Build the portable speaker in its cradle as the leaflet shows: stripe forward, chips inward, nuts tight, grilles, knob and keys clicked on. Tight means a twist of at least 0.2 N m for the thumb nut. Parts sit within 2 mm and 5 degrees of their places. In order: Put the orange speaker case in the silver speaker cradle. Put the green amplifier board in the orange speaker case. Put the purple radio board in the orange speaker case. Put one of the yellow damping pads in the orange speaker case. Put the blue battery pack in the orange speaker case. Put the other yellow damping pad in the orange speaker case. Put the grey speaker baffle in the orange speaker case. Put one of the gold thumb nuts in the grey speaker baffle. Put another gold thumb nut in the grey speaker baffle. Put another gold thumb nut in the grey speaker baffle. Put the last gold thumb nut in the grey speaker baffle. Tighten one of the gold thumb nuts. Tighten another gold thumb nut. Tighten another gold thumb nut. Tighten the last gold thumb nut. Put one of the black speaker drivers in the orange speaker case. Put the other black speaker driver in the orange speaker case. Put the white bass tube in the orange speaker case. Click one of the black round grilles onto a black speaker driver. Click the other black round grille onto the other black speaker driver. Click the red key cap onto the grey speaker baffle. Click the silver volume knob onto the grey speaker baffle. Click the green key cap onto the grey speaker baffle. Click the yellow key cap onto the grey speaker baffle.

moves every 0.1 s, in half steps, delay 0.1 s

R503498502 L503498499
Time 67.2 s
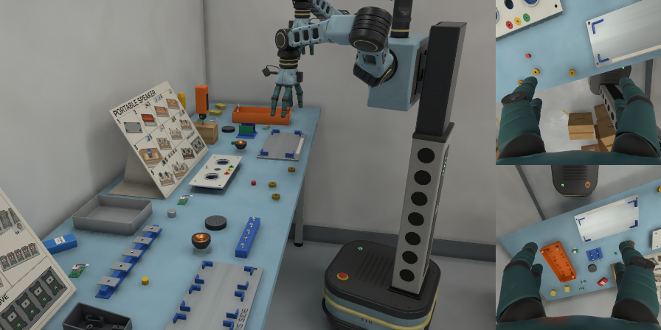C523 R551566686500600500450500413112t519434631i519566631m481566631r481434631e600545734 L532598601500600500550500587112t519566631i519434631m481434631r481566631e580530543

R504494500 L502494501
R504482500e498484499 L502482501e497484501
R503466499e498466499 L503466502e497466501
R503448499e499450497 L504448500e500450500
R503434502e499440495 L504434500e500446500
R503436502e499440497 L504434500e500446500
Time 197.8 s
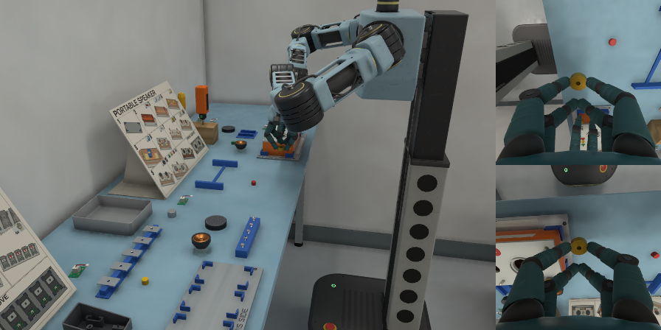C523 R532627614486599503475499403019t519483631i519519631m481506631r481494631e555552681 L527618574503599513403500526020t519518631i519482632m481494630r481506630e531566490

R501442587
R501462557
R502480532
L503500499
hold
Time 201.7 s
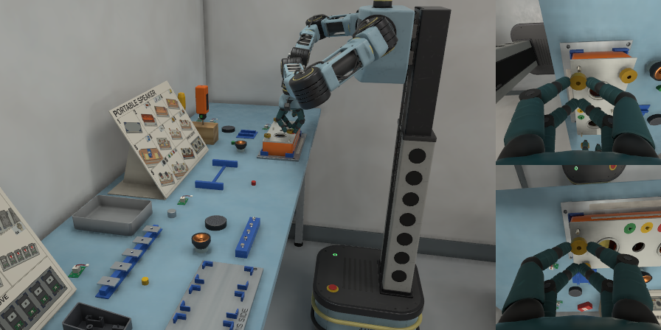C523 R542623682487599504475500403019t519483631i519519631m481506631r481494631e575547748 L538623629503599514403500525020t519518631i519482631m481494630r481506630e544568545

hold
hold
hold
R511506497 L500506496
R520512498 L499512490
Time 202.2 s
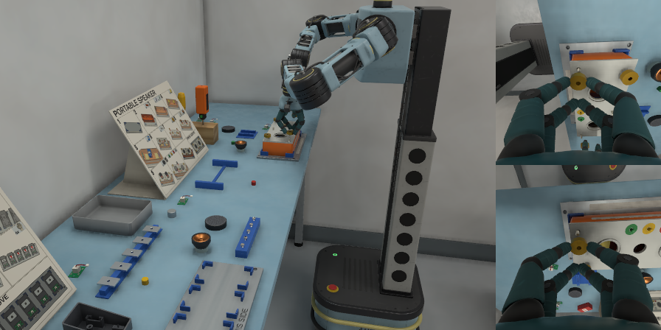C523 R542624682487599504475500403019t519483631i519519631m481506631r481494631e575548748 L538624629503599514403500525020t519518631i519482631m481494630r481506630e544569545

R520510498 L499512490
R514506499
R507508500 L501508498
R504512500 L500512500
R503514499 L500514500
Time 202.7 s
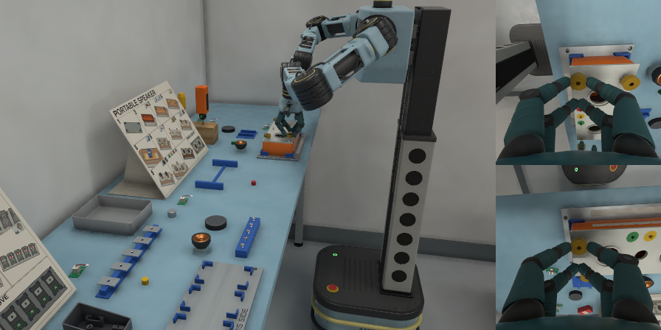C523 R545626681487599504475500403019t519483631i519519631m481506631r481494631e576549749 L538626628503599514403500525020t519518631i519482631m481494630r481506630e545569544

R503514499 L501514498
R503510499 L503510499
hold
hold
hold
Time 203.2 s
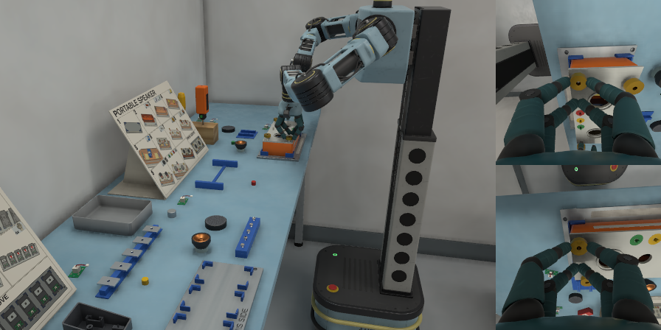C523 R545628681487599504475500403019t519483631i519519631m481506631r481494631e576550748 L538629628503599514403500525020t519518631i519482631m481494630r481506630e545570544

hold
hold
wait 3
Rt500503499i500495498m500495498r500505498 L502500497t500497499i500505498m500504498r500496498
Rt500499500i500499500m500499500r500499500 Lt500499500i500499500m500499500r500499500
Rt500498500i500502500m500502500r500498500 Lt500502500i500498500m500498500r500502500
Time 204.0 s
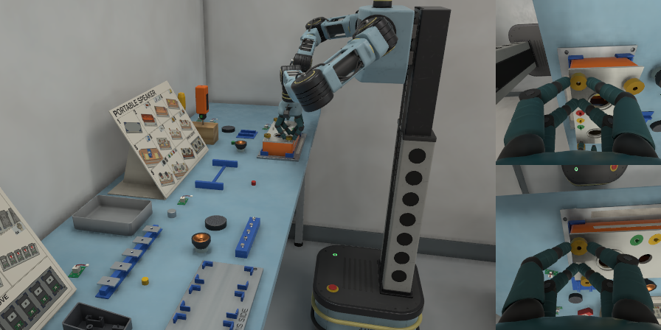C523 R545628681487599504475500403020t519483631i519519631m481506631r481494631e576550748 L538629628503599514403500525020t519518631i519482631m481494630r481506630e546570544

Rt500496500i500504500m500504500r500496500 Lt500504500i500496500m500496500r500504500
Rt500490500i500511500m500516500r500485500 L503498499t500511500i500490500m500484500r500517500
Rt500489500m500518500r500482500 Lt500510500i500491500m500483501r500517501
Rt500495500i500504500 Lt500504500i500496500r500515501
Ri500499500 Lt500499500m500492500
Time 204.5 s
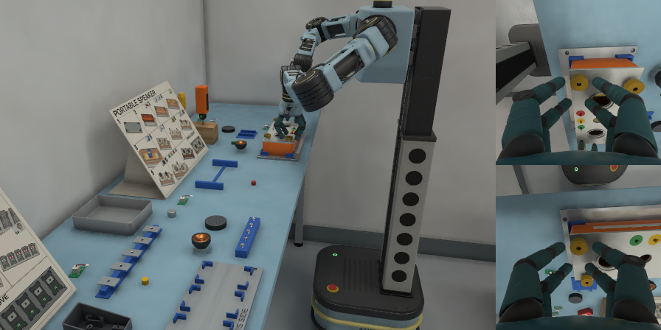C523 R545628681487599504475500403040t519472631i519529631m481521632r481480632e576550748 L538629627503599514403500525040t519529631i519473631m481479631r481520631e546570544

Rt500502500
hold
R503492499500496500500 L500492500500496500500t500499500
R503476499500488500500 L497476501498490499500
R504470498502468497500 L487470502498474499500
R508476495503442495500 L474476505496452500500
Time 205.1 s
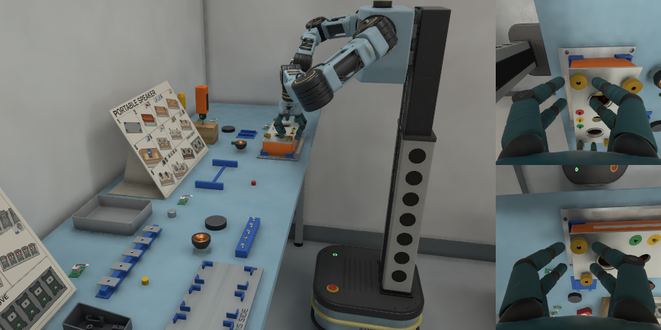C523 R545627681487599503477500403037t519474631i519527631m481526632r481474632e576550748 L538628628503599514403500523037t519526631i519473631m481474631r481526631e545569544

R509486493504422493500e496478500 L461486507496432500500
R510494495503410490500e496478500 L453494509496420500500
R509496493503406490500e494478499 L450496510496414500500
R510498495502404492500e495480497 L451496508497412501500
R511498493500402493500 L453496509499412502500
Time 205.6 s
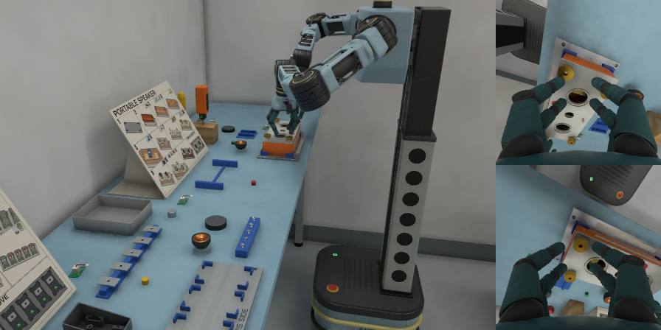C523 R546624680491600500527503404037t519474631i519527631m481526632r481474632e575546749 L530624629498599511402501479037t519526631i519473631m481474631r481526631e544570547

R511498493500402493500 L451496508501412503500
R511496493499402495500 L451496508501412503500
R511496493497402493500 L451496508502412504500
R511496493496402495500 L455496508502418504500
R510498492495402497500 L461498507504430505500
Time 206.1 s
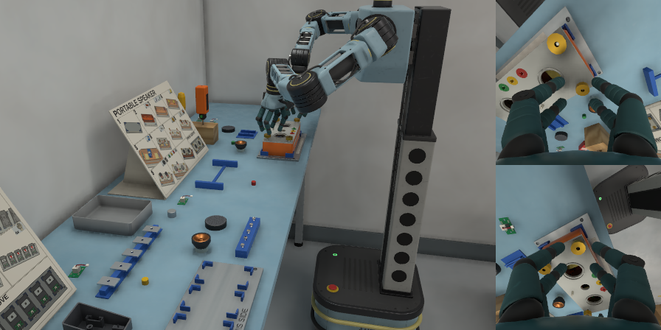C523 R548624679497600496582500443037t519474631i519527631m481526632r481474632e575543749 L519624630492599508432500426037t519526631i519473631m481474631r481526631e543573552

R510498492494402499500 L474498505502448504500
R511498493492404498500e497490498
R511498493491404499500e497488498
R511496493490404501500
R510496495490410501500
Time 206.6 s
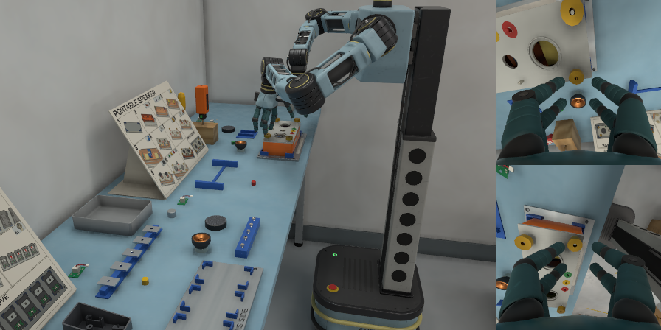C523 R550624677504600491600497507037t519474631i519527631m481526632r481474632e574541748 L514624631488599505461500408037t519526631i519473631m481474631r481526631e542575555

R509498493490420501500
R508498495492442502500
R505500496495466501500
hold
R503500499
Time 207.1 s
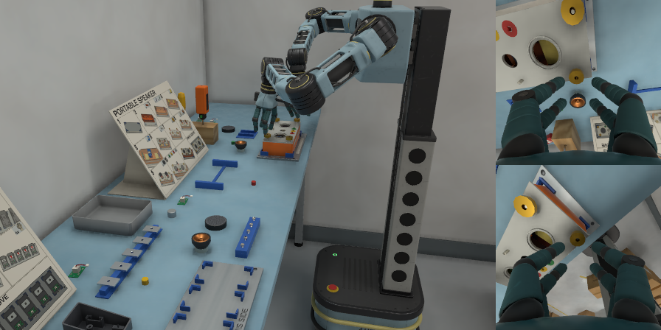C523 R551623676508599488584500554037t519474631i519527631m481526632r481474632e575541748 L514624631488599505461500408037t519526631i519473631m481474631r481526631e542575555

R503498499500498500500
hold
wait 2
Lt500506502i500495502m500494502r500506502
Lt500519503i500482503m500481503r500519503
Lt500529502i500469501m500468502r500532501
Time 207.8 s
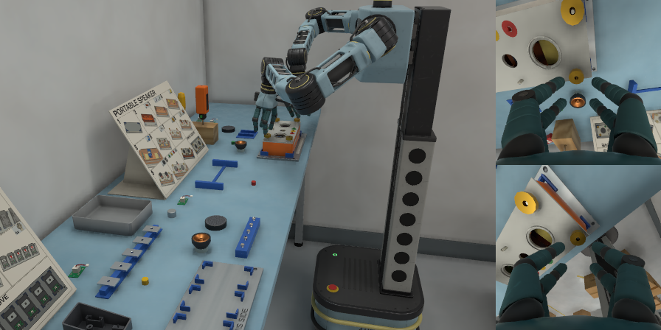C523 R552623676508599488582500557037t519474631i519527631m481526632r481474632e575541748 L514624631488599505461500408038t519527632i519473632m481473631r481526632e542575555

Lt500533498i500466498m500466498r500534498
Lt500523497m500475497r500525497
Li500486497r500514497
hold
hold
